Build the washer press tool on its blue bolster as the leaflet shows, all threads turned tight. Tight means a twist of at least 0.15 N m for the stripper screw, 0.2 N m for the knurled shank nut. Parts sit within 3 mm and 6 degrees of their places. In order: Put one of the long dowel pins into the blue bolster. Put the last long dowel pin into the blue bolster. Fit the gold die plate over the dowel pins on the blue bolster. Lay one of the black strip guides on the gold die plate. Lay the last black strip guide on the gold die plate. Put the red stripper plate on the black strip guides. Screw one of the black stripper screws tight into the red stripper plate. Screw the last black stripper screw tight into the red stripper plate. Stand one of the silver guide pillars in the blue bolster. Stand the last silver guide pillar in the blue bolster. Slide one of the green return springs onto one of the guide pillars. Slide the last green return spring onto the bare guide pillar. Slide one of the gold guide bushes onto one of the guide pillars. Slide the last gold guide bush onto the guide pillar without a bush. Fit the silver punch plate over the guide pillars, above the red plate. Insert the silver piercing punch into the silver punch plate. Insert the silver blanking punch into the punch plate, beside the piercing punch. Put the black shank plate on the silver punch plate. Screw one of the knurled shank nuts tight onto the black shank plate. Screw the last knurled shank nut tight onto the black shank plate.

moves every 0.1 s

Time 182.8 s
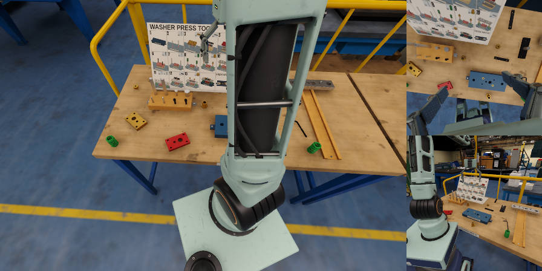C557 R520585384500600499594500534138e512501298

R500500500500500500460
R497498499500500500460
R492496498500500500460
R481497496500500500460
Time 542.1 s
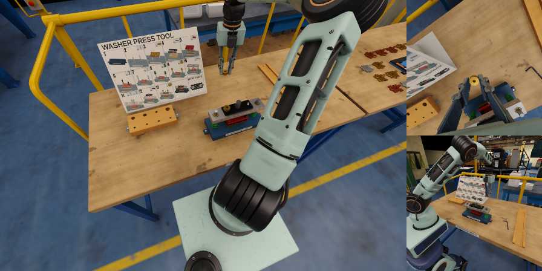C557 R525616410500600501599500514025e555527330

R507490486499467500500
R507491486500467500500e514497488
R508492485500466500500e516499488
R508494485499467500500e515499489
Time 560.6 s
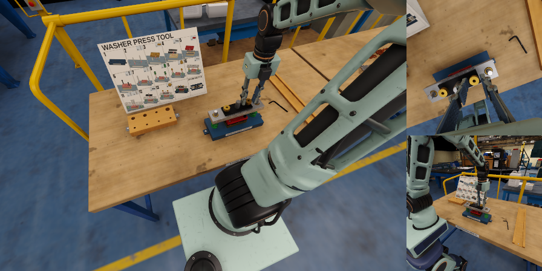C557 R546620369500600499595500530035e562508294

R500500500499447500500
R501500500500448501500
R500500500500447501500e528518500
R500501500500446500500
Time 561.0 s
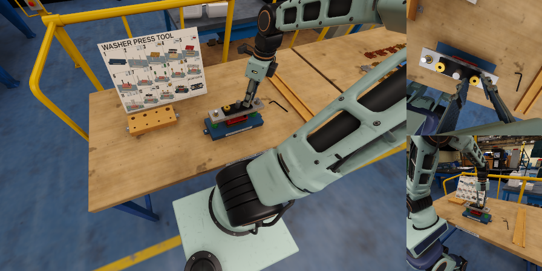C557 R546619369500600499544501590035e574516294

R500501500500447500500
R499500499500447500500e526523502
R500500500500448500500
R501501500500447501500
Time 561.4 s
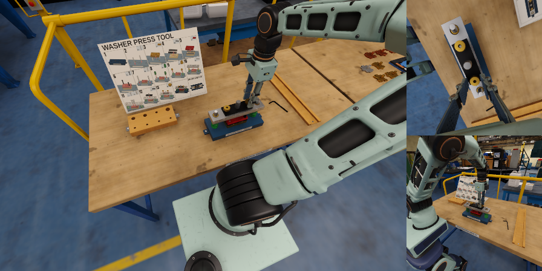C557 R545620369501600499467501594035e585525295

R500501500500446501500
R500500500500447500500e520526504
R499500500500447500500
R499501500500446500500
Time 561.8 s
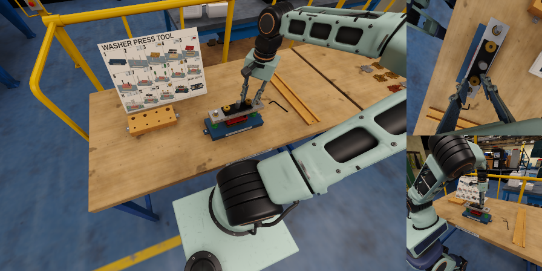C557 R546620369500600500409500541035e593536296

R500501500500447500500
R500500500500447501500e514526505
R500500500500448501482
R500501500500460500500
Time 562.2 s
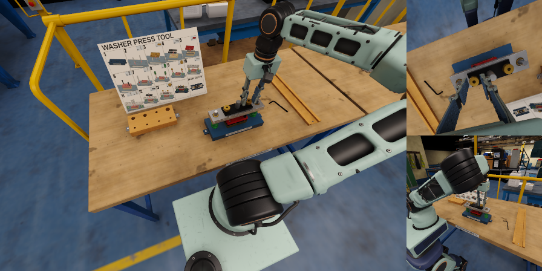C557 R546620369499600500407499464034e599547299

R499500499500471500500e510529509
R499500499500482500500e512537511
hold
hold
